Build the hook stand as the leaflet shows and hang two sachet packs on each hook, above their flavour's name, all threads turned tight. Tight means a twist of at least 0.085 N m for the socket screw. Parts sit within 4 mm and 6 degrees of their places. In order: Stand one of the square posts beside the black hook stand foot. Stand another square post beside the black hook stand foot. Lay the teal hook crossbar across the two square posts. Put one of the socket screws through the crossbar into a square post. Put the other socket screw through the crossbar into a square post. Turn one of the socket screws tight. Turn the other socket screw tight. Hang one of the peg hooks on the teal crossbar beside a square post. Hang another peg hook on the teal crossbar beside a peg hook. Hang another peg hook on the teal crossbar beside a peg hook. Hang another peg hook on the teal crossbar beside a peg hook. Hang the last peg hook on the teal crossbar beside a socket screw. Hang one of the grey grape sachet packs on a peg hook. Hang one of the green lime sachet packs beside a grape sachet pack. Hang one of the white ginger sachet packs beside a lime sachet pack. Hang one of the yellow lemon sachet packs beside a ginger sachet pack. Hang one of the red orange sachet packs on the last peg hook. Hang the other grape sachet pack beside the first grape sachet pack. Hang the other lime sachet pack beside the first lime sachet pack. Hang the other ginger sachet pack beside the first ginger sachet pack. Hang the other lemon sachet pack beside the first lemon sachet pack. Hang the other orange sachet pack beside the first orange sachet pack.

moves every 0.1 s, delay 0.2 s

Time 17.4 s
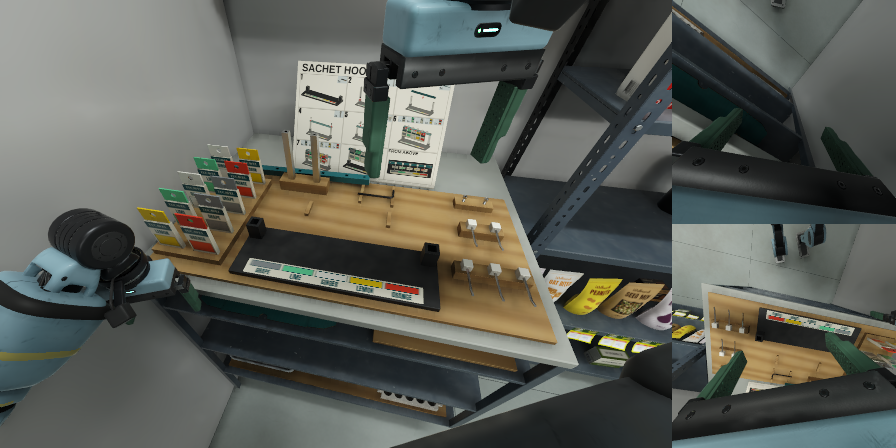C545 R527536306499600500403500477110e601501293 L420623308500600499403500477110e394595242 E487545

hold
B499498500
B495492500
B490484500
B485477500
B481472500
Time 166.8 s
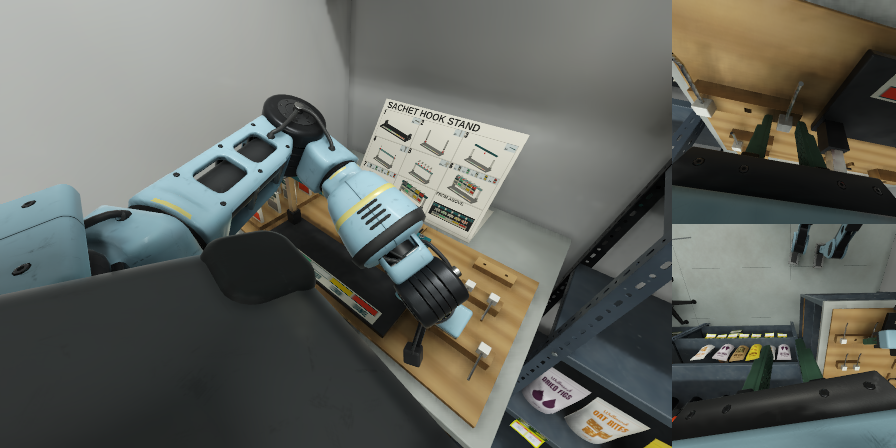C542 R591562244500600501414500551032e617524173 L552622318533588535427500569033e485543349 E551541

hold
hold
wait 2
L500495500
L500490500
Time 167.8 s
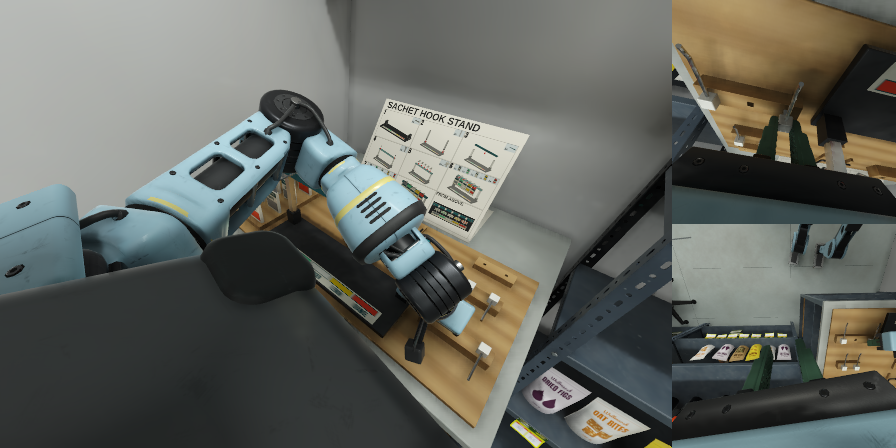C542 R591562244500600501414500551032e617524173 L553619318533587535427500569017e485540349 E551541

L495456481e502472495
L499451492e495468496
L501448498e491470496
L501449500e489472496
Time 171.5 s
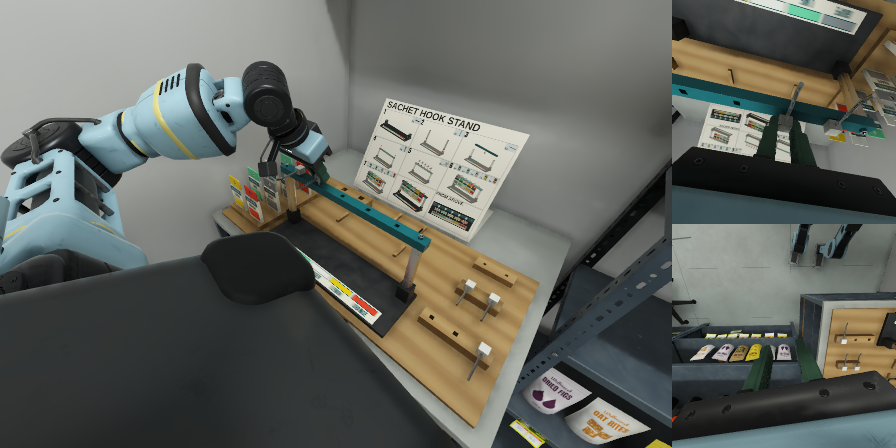C542 R590561243500600501414500551032e617524173 L495578375533588535427500569017e405547335 E551541

L500503500
hold
hold
L500501500499500500513
hold
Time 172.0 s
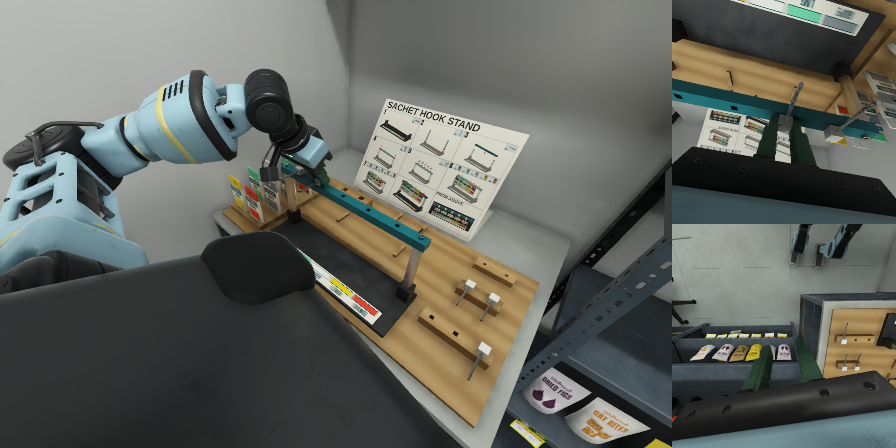C542 R591562244500600501414500551032e617524173 L496580375533588535427500569017e405548335 E551541

hold
hold
L500492499
L502477496
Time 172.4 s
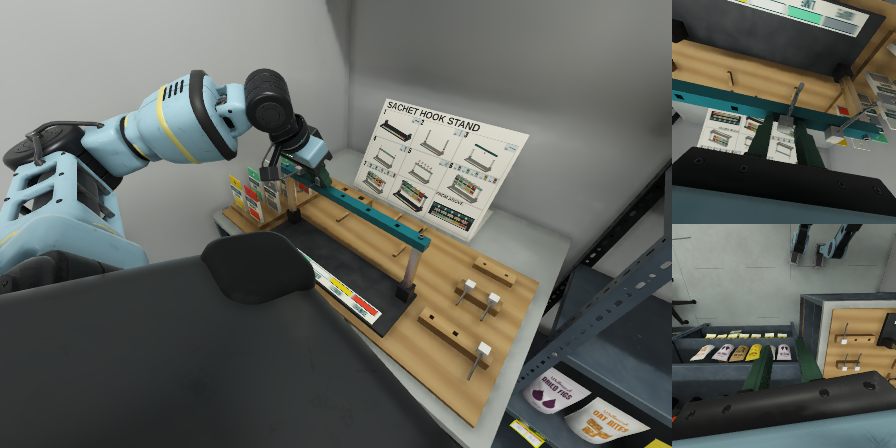C542 R591562244500600501414500551032e617524173 L496581375533588535427500569030e405548335 E551541

L510471486
L521479472
L530489464
L534496462
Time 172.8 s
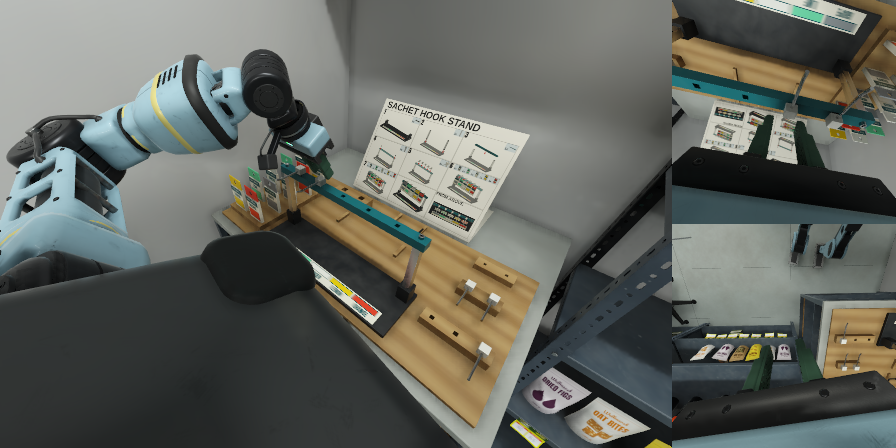C542 R591562244501600501414500551032e617524173 L497573372533588534427501569030e407546336 E551541

L534500462
L534500461e535478515
L535500461e538474514
Re501502501 L535500462e544473513
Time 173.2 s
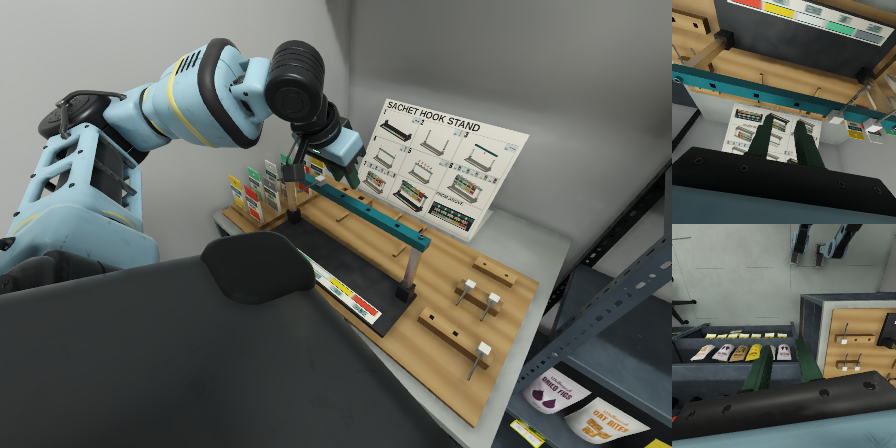C542 R591562244500600501414500551032e617524173 L511570356533588535427500568030e418539343 E551541

L535501462e547474510
L534500462
L535498461
L534501461
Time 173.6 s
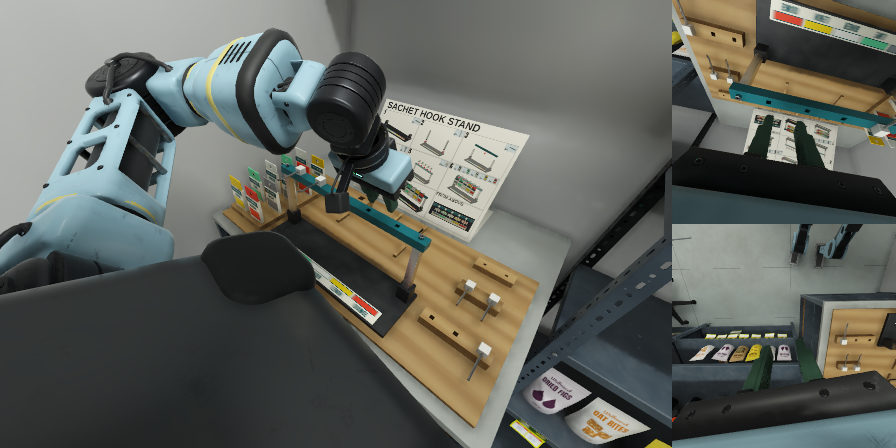C542 R591562244500600500414500551032e617525173 L526570339532588535427500568030e437528349 E551541

L535502462e556481495
L535504462e556483491
L532510462499501501503e556488487
L530518463498501502500e554497487
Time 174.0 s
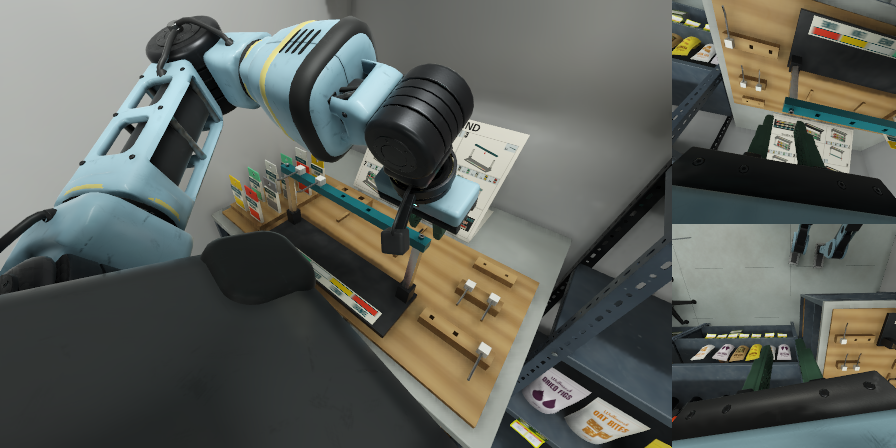C542 R591562244501600501414500551032e617524173 L541570323533588535427500568030e461518349 E551541

L527528467497500502500e550504487
L523535470496500503500
L520539472496500504500
L519540473496500504500
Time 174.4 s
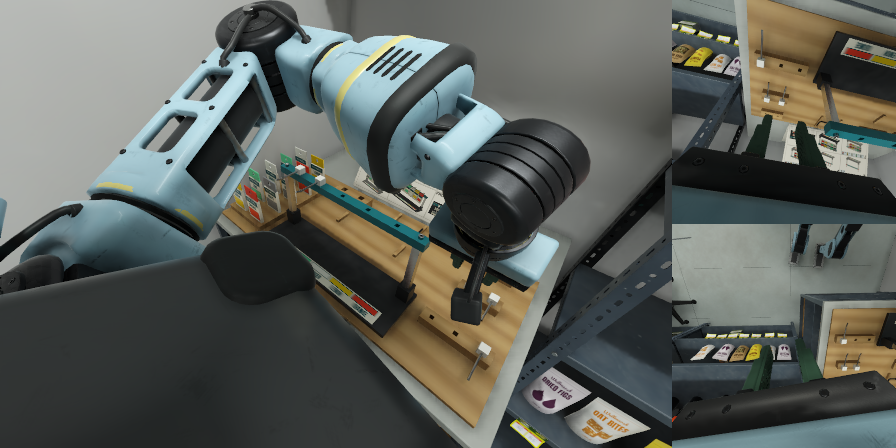C542 R591561244501600501414500551032e617524173 L555578307530589533427500568033e485516343 E551541

L518542477496500503500
L517545484496500502500e526526491
L515546495497500502500e518526494
L512546509e509527499
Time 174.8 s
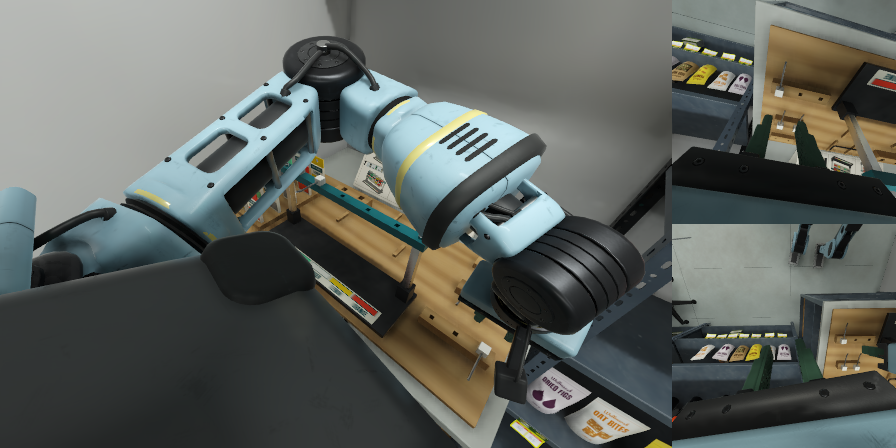C542 R591561244501600501414500551032e617524173 L563595295525593528427499568033e502525338 E551541

L508536513e502522503
L503518508e499511503
hold
hold
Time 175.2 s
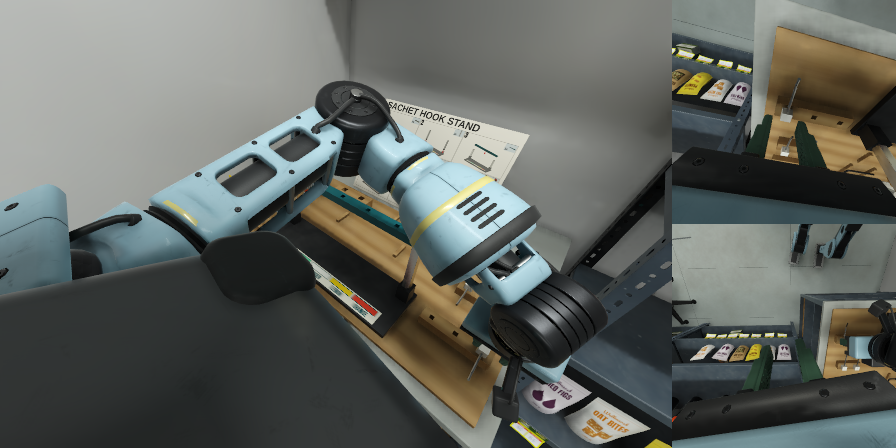C542 R591562244500600501414500551032e617524173 L568614296523594525427499568033e507536336 E551541

hold
hold
hold
L500500501
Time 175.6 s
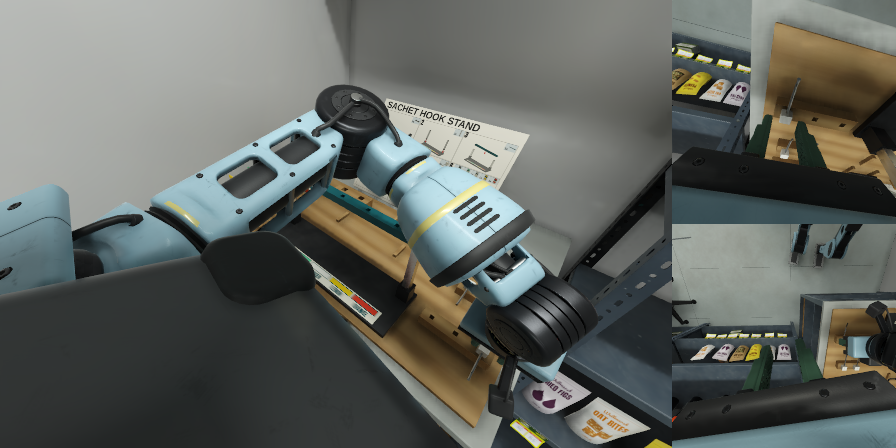C542 R591562244501600501414500551032e617524173 L569615297523594525427500568033e507537337 E551541

hold
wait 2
L502508504
L504515507
L504517508
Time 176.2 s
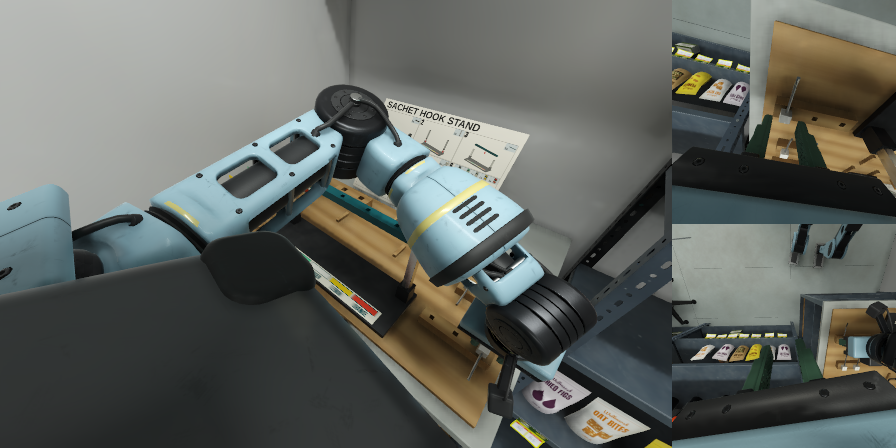C542 R591562244500600501414500551032e617524173 L569615297523594525427500568033e507537337 E551541

L504513506
L503508504
L501503501
L500501500
